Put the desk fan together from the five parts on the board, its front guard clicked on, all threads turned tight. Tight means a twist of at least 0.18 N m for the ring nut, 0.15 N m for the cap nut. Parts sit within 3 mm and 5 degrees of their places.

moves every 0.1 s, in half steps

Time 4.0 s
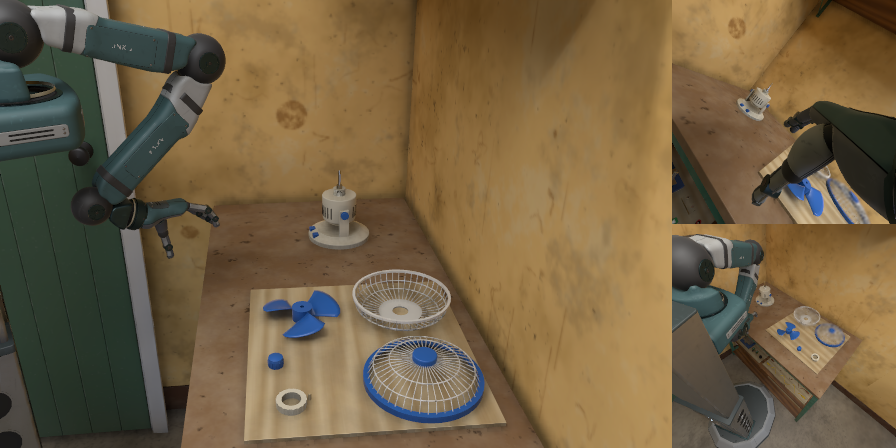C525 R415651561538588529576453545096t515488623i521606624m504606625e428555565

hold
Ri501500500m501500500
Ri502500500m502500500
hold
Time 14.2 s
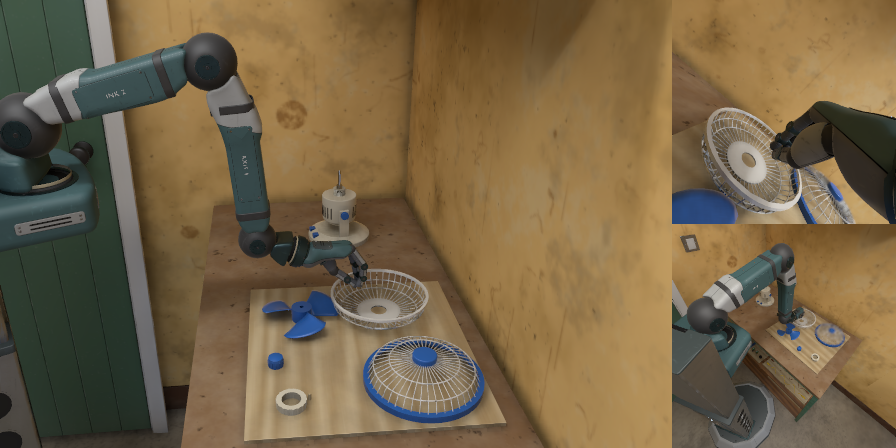C525 R506664541551586506585449511000t515542624i524550625m506551625e438547529

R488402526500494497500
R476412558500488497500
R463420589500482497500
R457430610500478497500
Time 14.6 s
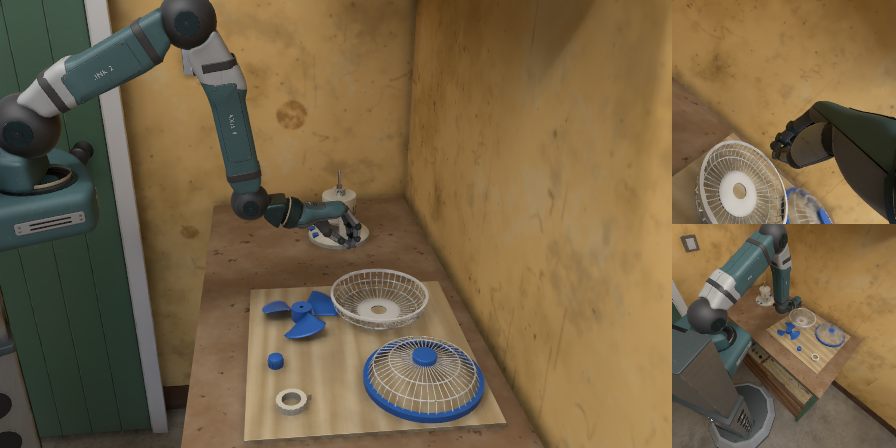C525 R501646552552585511583447517000t515542624i524550625m506551625e429531533

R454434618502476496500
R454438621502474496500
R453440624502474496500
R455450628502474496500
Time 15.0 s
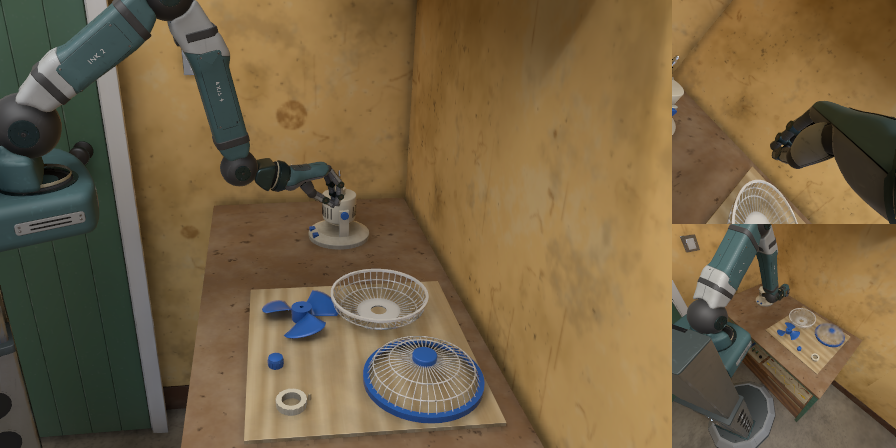C525 R492632576552583520577444531000t515542624i524550625m506551625e419521543

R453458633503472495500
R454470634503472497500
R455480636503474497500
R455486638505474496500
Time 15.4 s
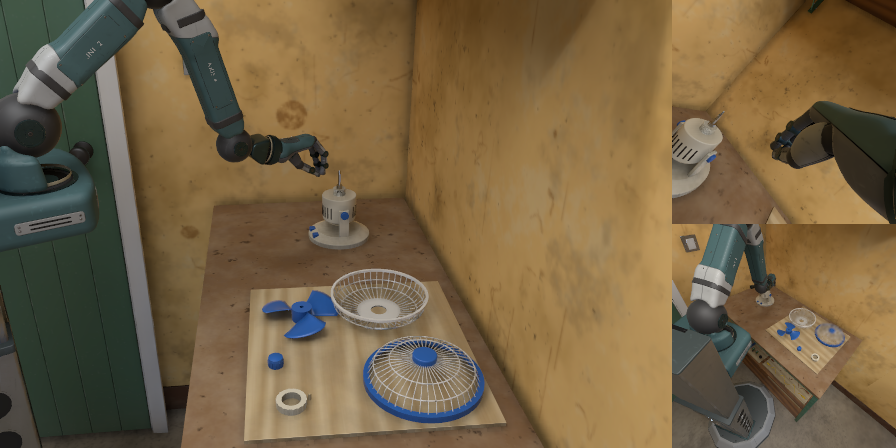C525 R483625603549581531568442544000t515542624i524550625m506551625e411518553

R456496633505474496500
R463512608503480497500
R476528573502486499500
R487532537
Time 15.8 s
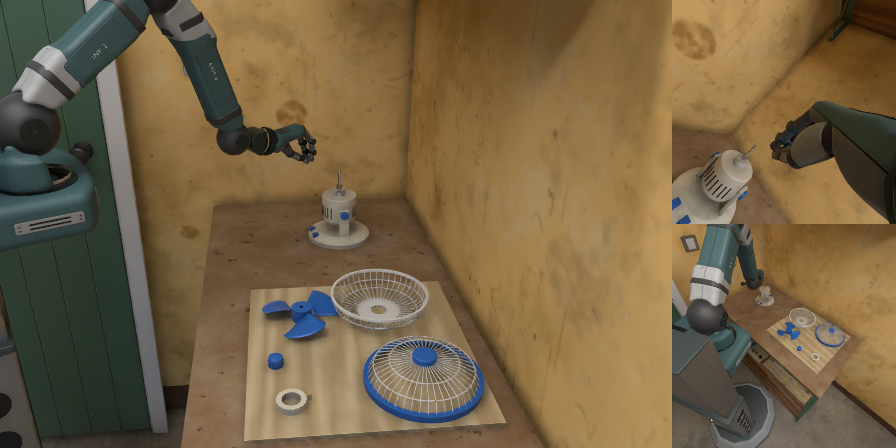C525 R476627625546580539560440552000t515542624i524550625m506551625e409523562

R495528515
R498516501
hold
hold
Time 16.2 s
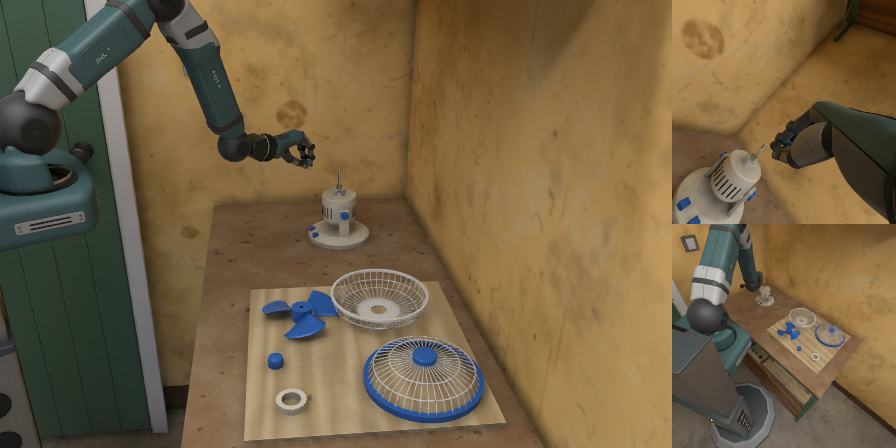C525 R476631627546580540560439552000t515542624i524550625m506551625e410526564

hold
hold
R500500500
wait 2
R505498475500504500500t501502500i500499500m500500499
R510496444498510501500t500495500i501506500m500507500
R516492408498516501500t500487500i500512500m500514500
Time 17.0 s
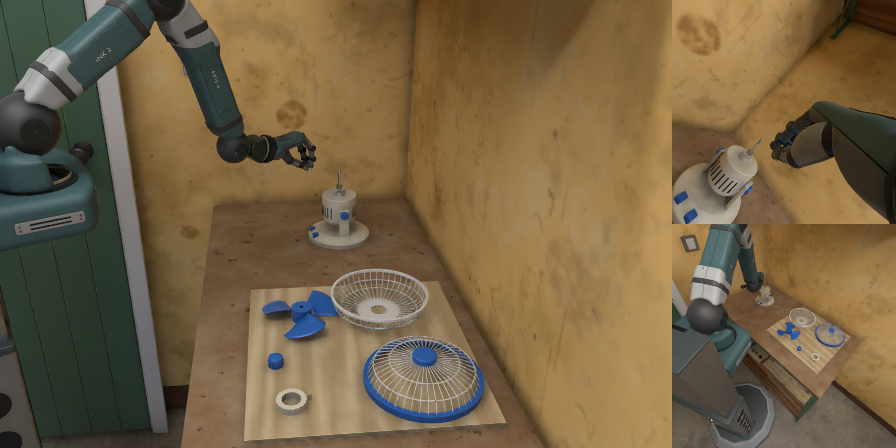C525 R477631622547580538562440551000t515542624i524552626m506553625e411524562

R522490384498520504500t500485500i501515500m500515500
R524494371498522504500i499512500m500510500
R527496369497524503500m500505501
R527508369495526504500
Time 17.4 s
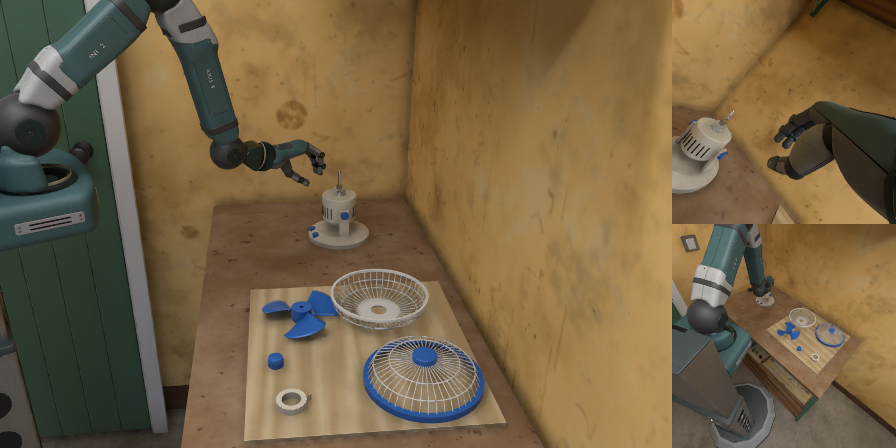C525 R481629597550581530570442542024t515528624i524566625m506567625e413519552

R529520370497526505500i500501500
R528538373498526504500
R529552377498526504500
R529562383498524504500
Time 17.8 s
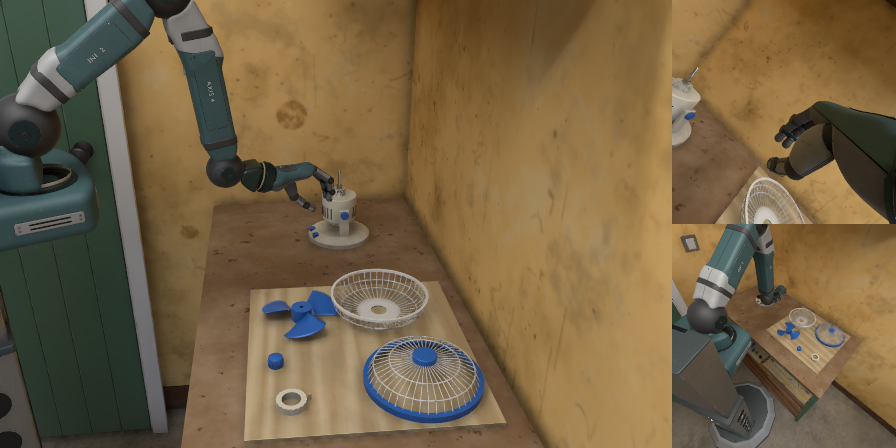C525 R486636572552583520578445529026t515527624i524567625m506568626e420522542

R529568386497524505500
R529570386498524504500
R528570392498524504500
R522568415498518504500
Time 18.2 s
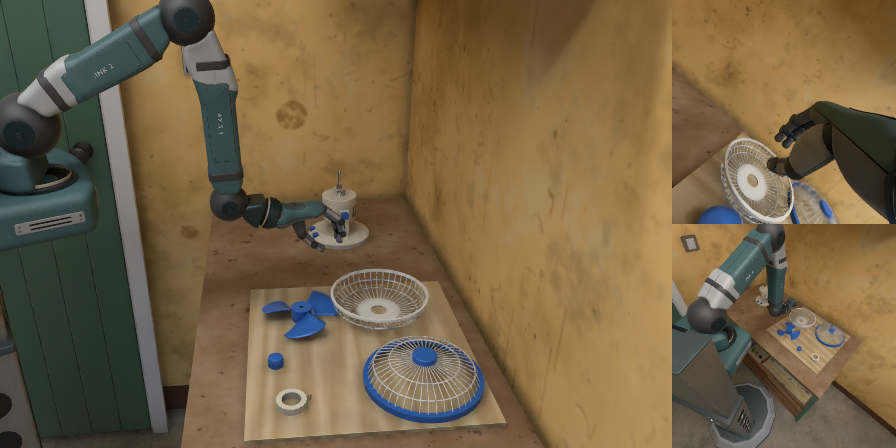C525 R492650549551585510584448516026t515527624i524567625m506568626e431533533

R514564446498512501500
R506550474
R501534489
R500516497
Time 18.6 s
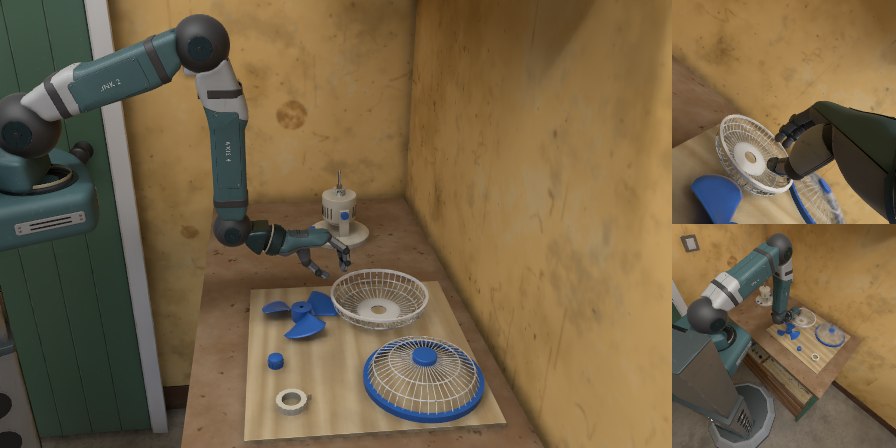C525 R494661542551586507585448512026t515527624i524567625m506568626e436543530

hold
hold
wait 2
R500510500
R500524500
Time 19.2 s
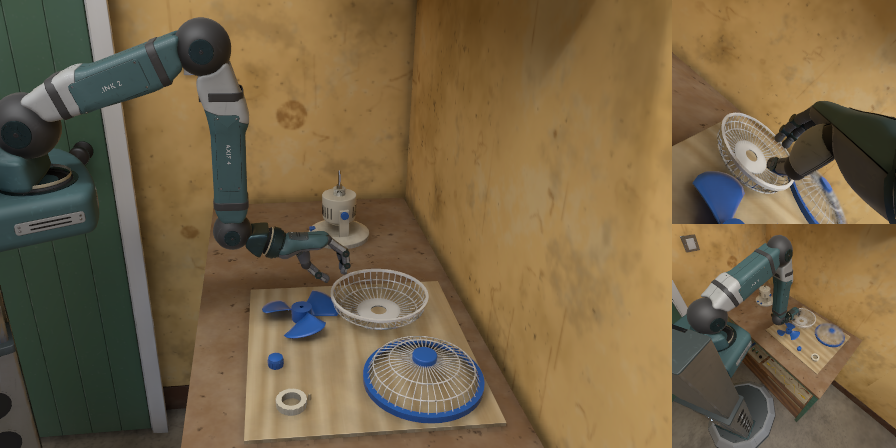C525 R494662542551585507585448512026t515527624i524567625m506568626e437544530

R500540500
R500548500498500501500
R500548500
R500542500
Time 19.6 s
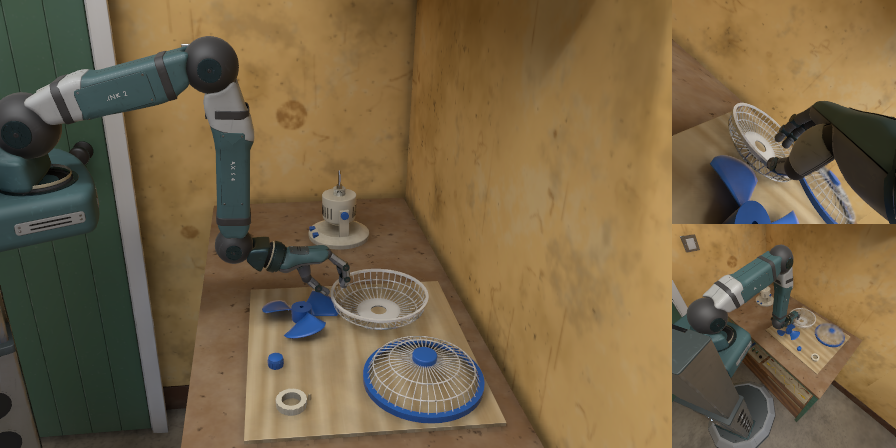C525 R494671542551586507585449512026t515527624i524567625m506568626e440552530

R500538500
R500536500
R500530500
R500522500
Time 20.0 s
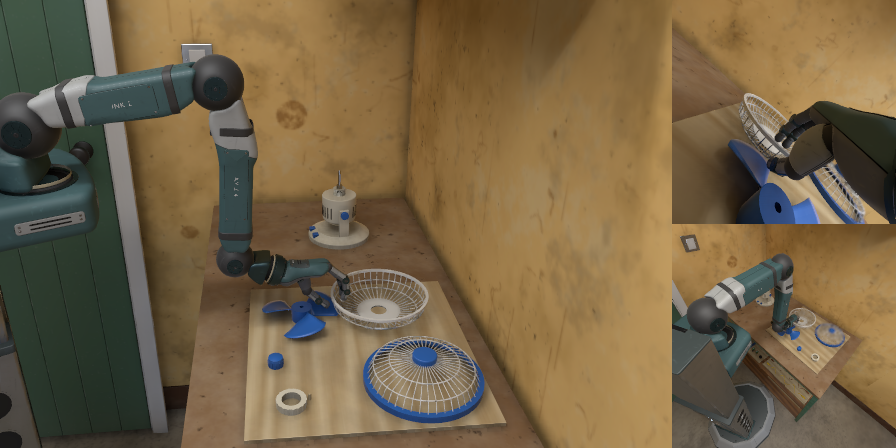C525 R494678542551586507585449512026t515527624i524567625m506568626e441560531

hold
hold
R500500500
Rt500504500i500495500m500494500
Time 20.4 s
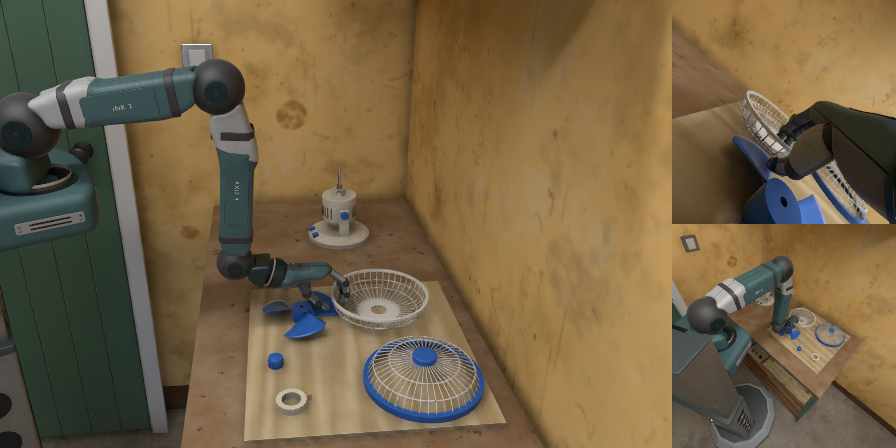C525 R494680542551586507585449512026t515527624i524567625m506568626e442561531

hold
Rt500504500i500495500m500494499
Rt500503500i500495500m500494499
Rt500503500i500495500m500495500
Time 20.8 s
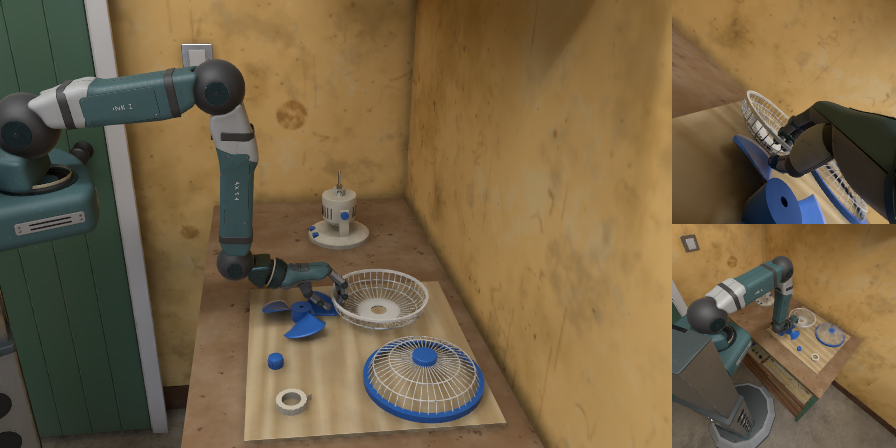C525 R494680542551586507585449512015t515531624i524561625m506561625e442561531

Rt500503500i500495500m500496500
Rt500504500i500494500m500495500
Rt500504500i500495500m500495500
Rt500504500i500494500m500495500
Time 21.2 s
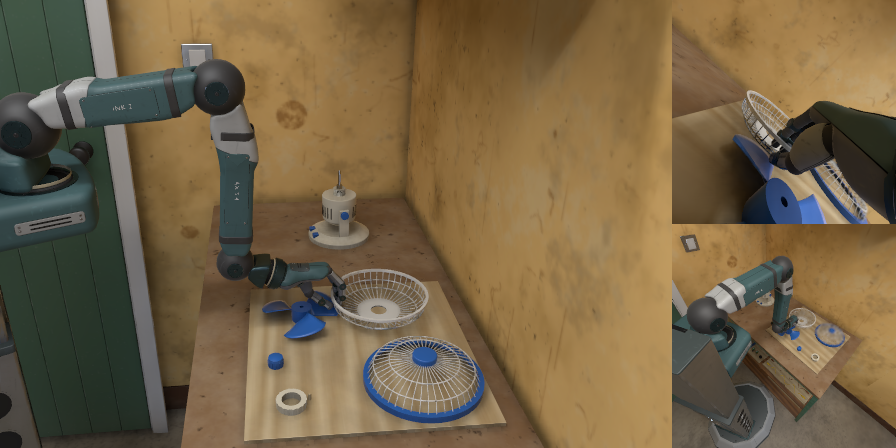C525 R494680542551586507585449512005t515535624i524555626m506555625e442561531

Rt499500500i500498500m500500499
Rt500505498i499497498m500498498
Rt501512496i498495497m500496497
Rt502515494i498493497m499494497
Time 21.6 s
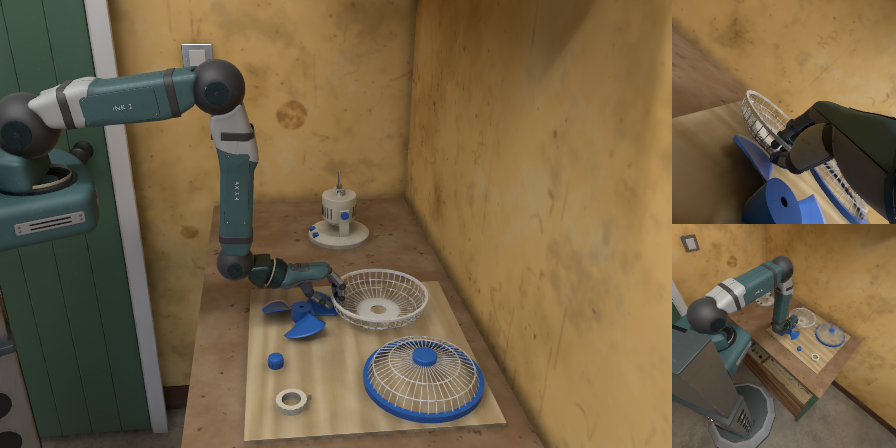C525 R494680542551586507585449512001t515537624i523553625m507554624e442561531

hold
Rt501513495m499493497
hold
Rt501513496
Rm500494497
hold
R500496500
R500488500
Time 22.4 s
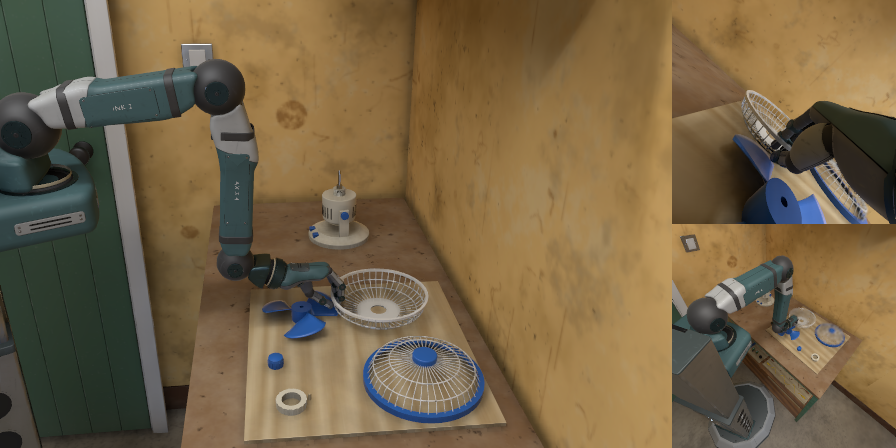C525 R494680542551586507585449512001t515537624i523553625m507553625e442561531

R500474500
R500458500
R498436501
R500414500
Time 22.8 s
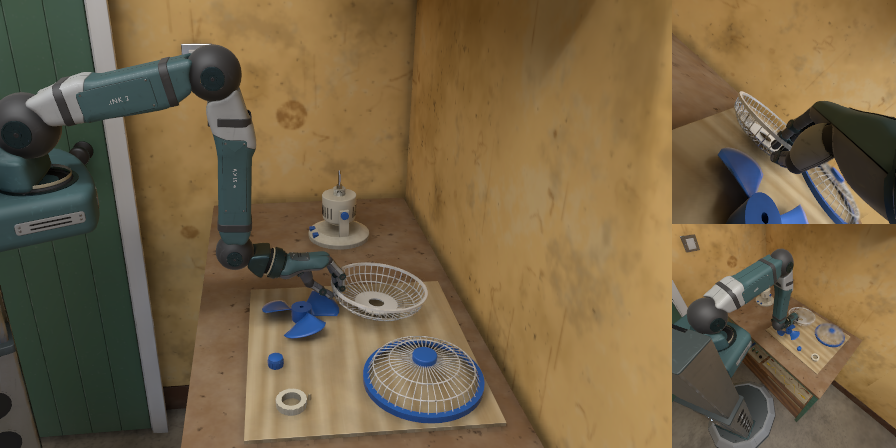C525 R494672542551586507585449512001t515537624i523553625m507554625e440553530

R498400507
R495398515502498499500
R490406540502492499500
R482414571500484497500
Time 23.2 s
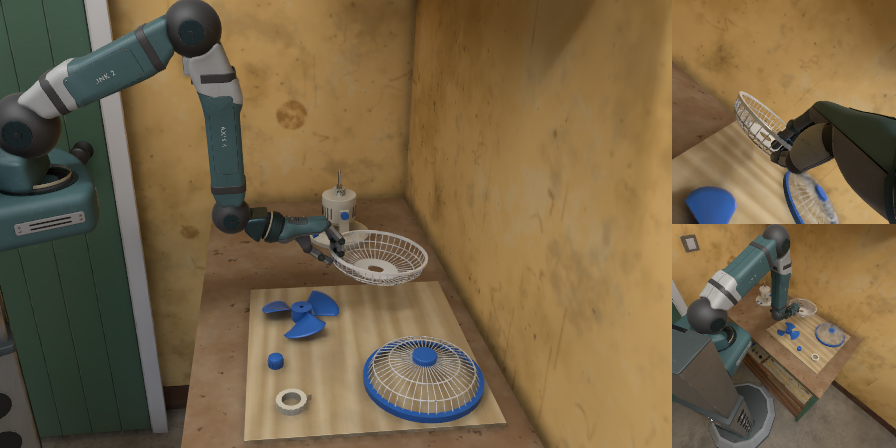C525 R493652545551586509585449514001t515537624i523553625m507554625e432534531

R475422597500478494500
R473428613500476494500
R471434620502474496500
R471436623503474495500
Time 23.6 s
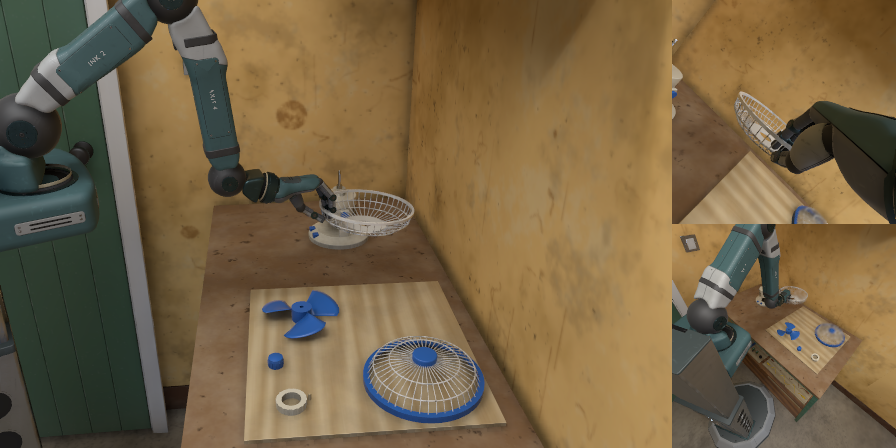C525 R488637567551584517580446528001t515537624i523553625m507554625e421521540

R472444627503474495500
R471452633503474495500
R471464635503474495500
R471476635505474496500t503513496m499492496
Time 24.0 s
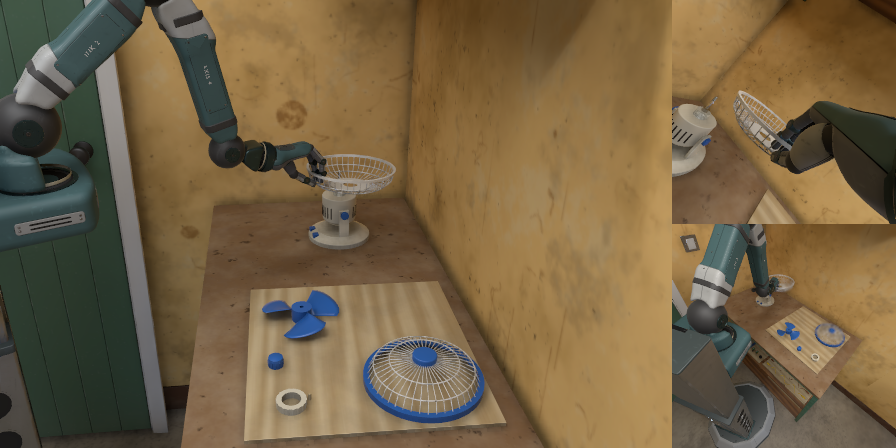C525 R482627593550582527572443541001t515537624i523553625m507554625e412516549

R472484640505474496500
R473490641505474496500
R475504621505478496500
R480522588503486497500
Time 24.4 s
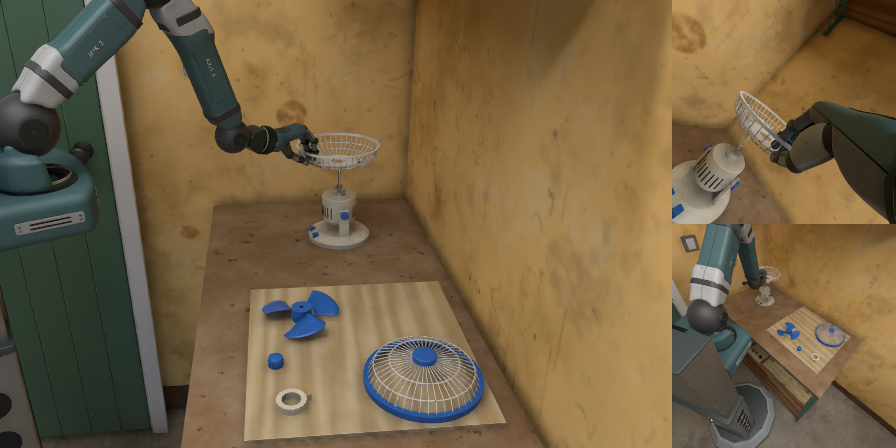C525 R477625620546581537563441551001t515537624i523553625m507554625e408519559

R488532550502492499500
R495530522502496499500
R498520507
hold
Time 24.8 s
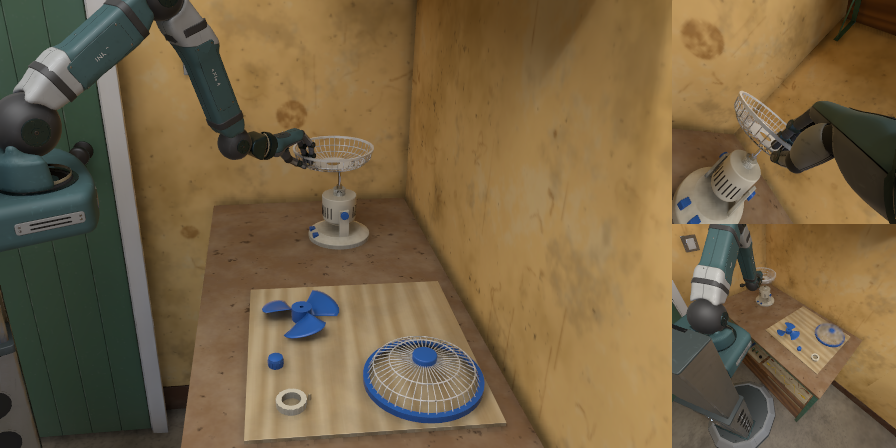C525 R476630627545580539560440553001t515537624i523553625m507554625e410525564

hold
R499500498
hold
hold
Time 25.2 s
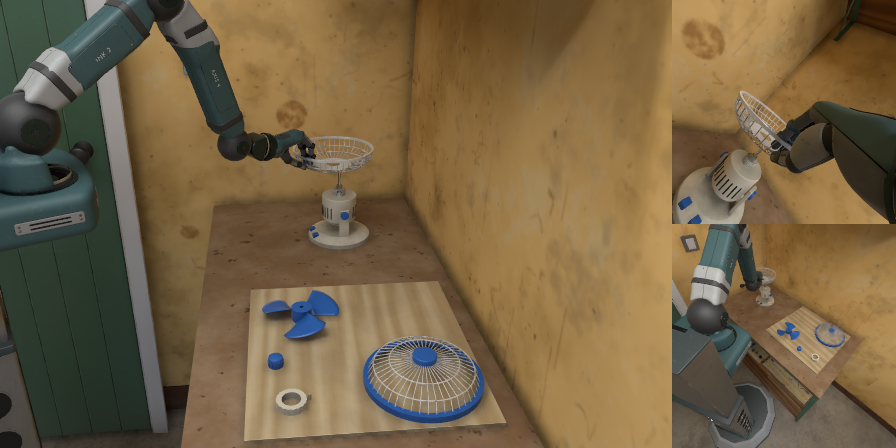C525 R476631627545580539560440553001t515537624i523553625m507554625e410525564

hold
hold
R503504495503502497500
R506512492
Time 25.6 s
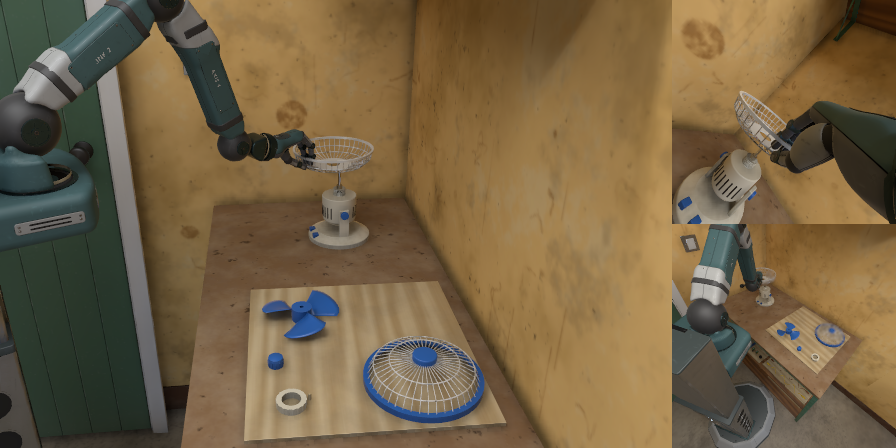C525 R476631626546580540560439552001t515537624i523553625m507554625e410526564

R510522487506504498500
R511528485506504498500
R507542489505502496500
R503552495
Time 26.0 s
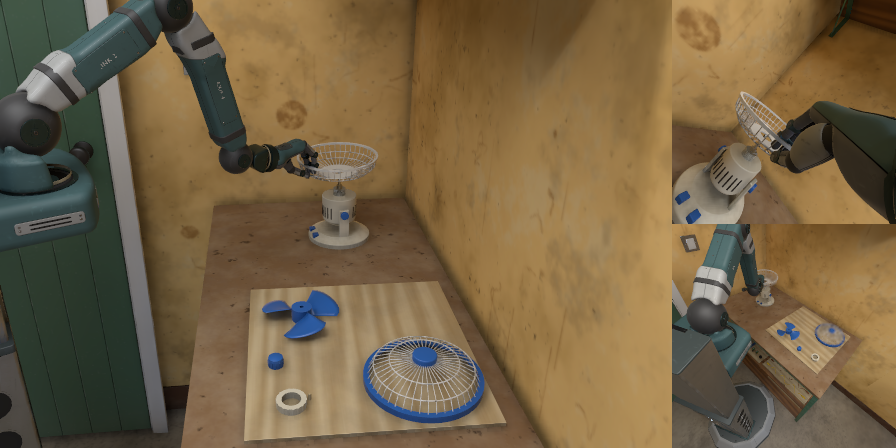C525 R478637624548578541560437549001t515537624i523553625m507554625e414531566

R500556497503500497500
R499550498
R499538498
R500528500
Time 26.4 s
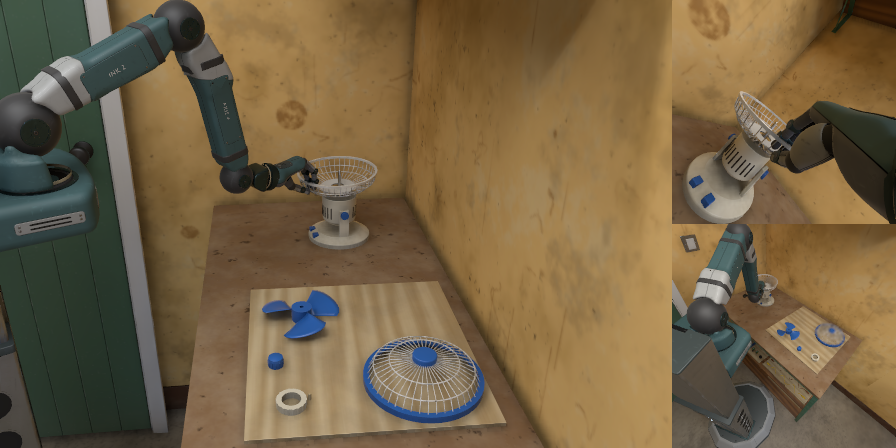C525 R478647624549577542560436548001t515537624i523553625m507554625e418541569

R503516503
R505510506500500500500
R508504506498500501500
R508502506
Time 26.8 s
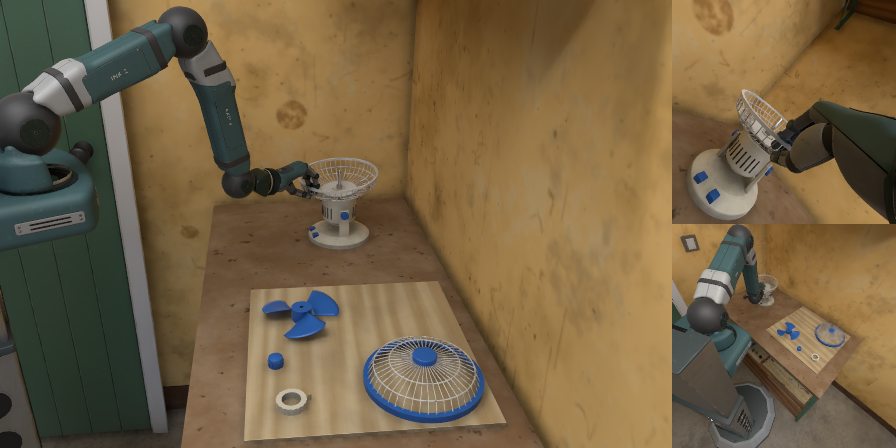C525 R479650625548577542560436548001t515538624i523553625m507554625e419543570

R507502505497500503500m499491495
R503504503497500503500
R501504502497500503500
R500506500498500504500
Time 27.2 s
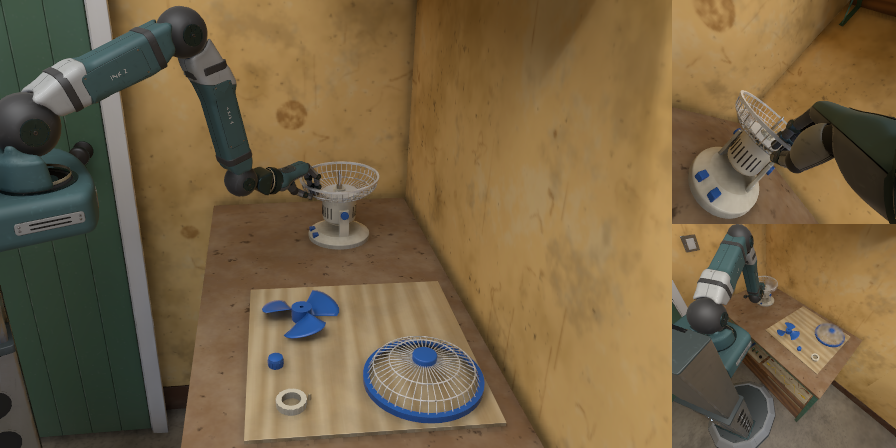C525 R479651625547579540561439550001t515537624i523553625m507554625e419543570

hold
hold
hold
R502500499500500500500t501507498i500497499m499496498
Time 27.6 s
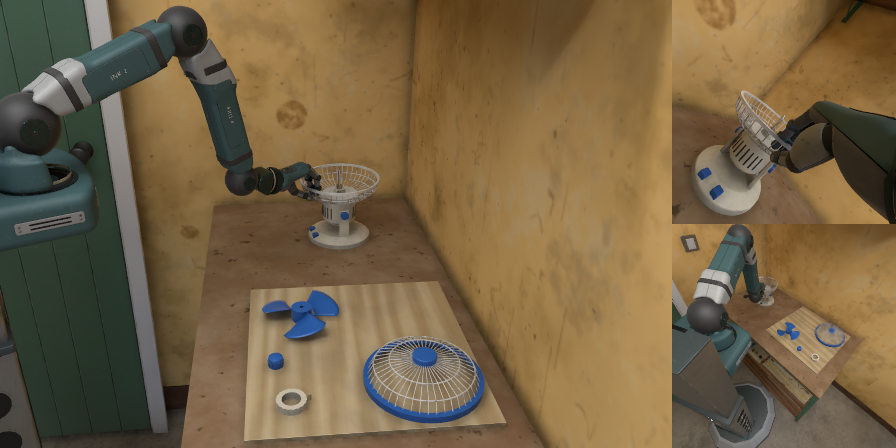C525 R479652625546580539562440550001t515537624i523553625m507554625e419543570

Rt501500500i500499500m500499500
Rt500498500i500502500m500502500
Rt500496500i500504500m500504500
Rt500490500i501514500m500512499
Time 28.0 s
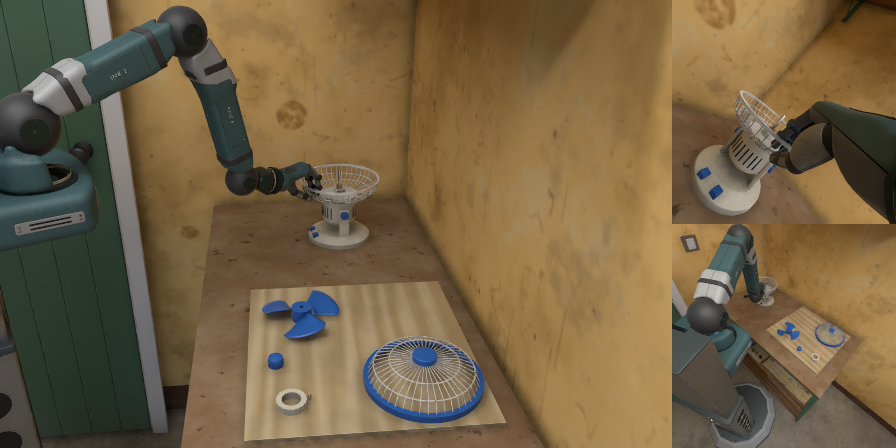C525 R480651625546580539562440550005t515535624i524555625m507557625e419543569

Rt500489500i500514499m500512499
Rt500494500i500509500m500508500
Rt500499500m500502500
hold
Ri500499500m500499500
hold
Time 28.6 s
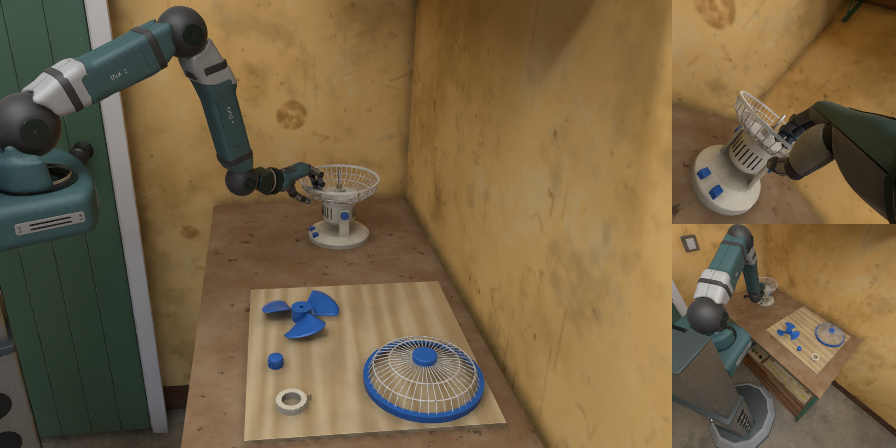C525 R480652625546580539562440550024t515527624i524567625m507567625e419543569

hold
R500482500
R499462498
R499436493
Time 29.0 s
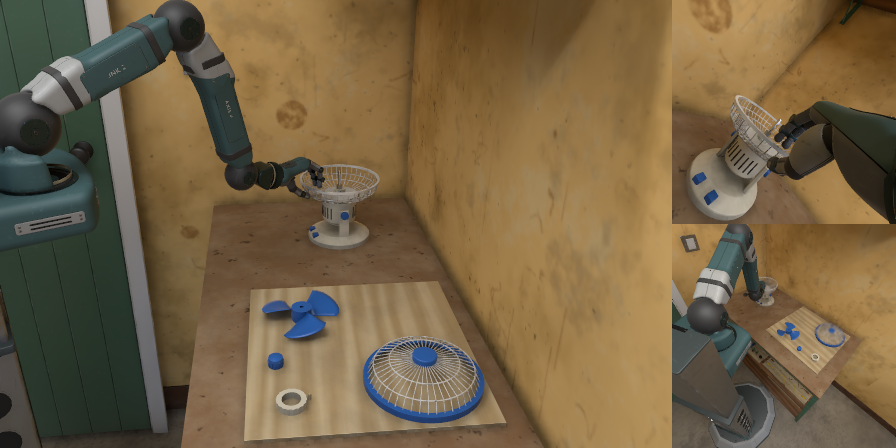C525 R479647625546580539562440550024t515527624i524566625m507566625e418540569

R500424482498502501500t500494500i500506500m500507500
R500432448494508505500t500483500i500517500m500517500
R498452412492512509500
R498478384492518512500
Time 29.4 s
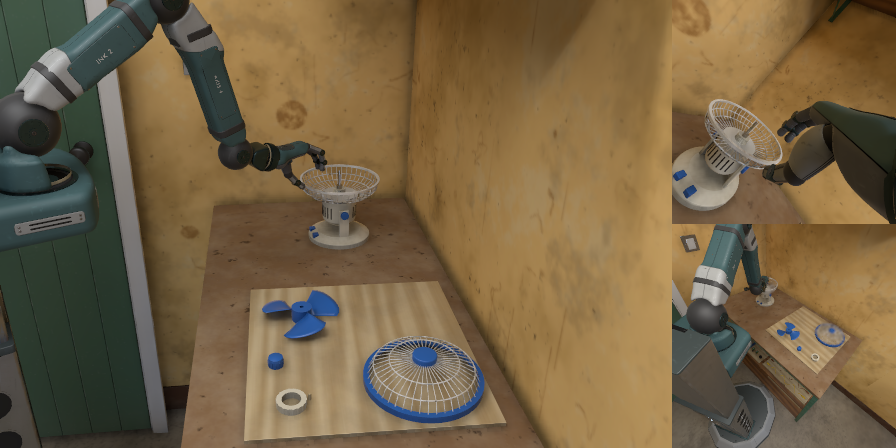C525 R479635615545582535566443549050t515514624i524580626m507580625e413526561

R497498371492520512500m500504500
R499514367490522513500
R501520365490524513500
R501524365490524513500
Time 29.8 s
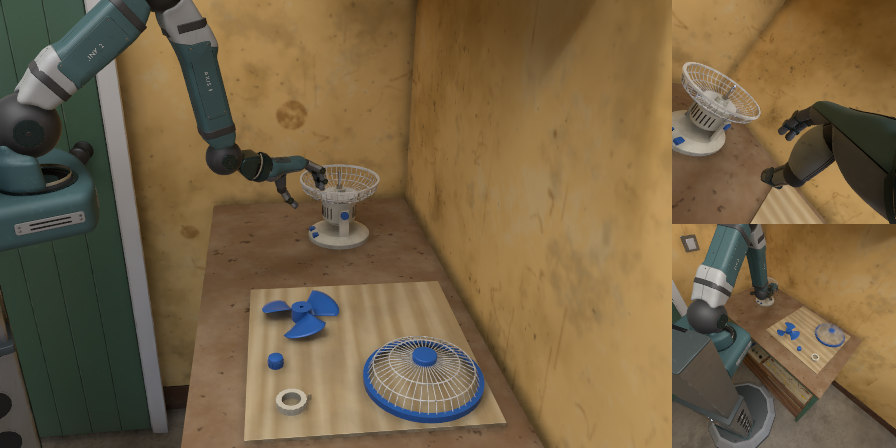C525 R478637585541589522579454540058t515510624i524583625m507584625e414519550

R499526364492526515500
R501526362492528515500
R501524362492528515500
R502524361495530515500
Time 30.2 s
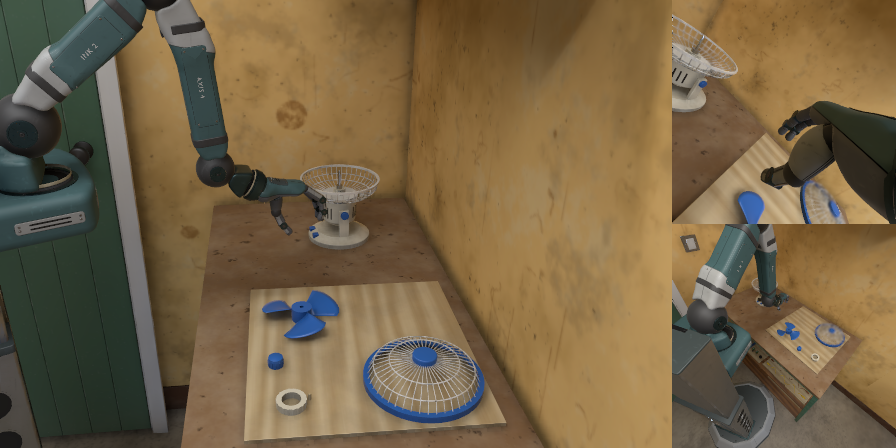C525 R477642558534593511590464526058t515510624i524583625m507584625e417517538

R502526361495530515500
R501526360496532517500
R501526360496532517500
R501524360497532515500
